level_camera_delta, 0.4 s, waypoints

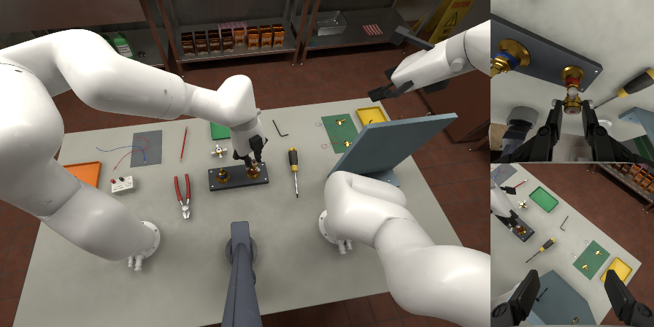R 358 423 458, -41 83 37, 65 -2 76, 89. L 25 665 376, 17 95 -25, 83 0 56, 30. Camera 789, 0 88 47, 100 0 0

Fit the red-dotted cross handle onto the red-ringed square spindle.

L500492500500500500511
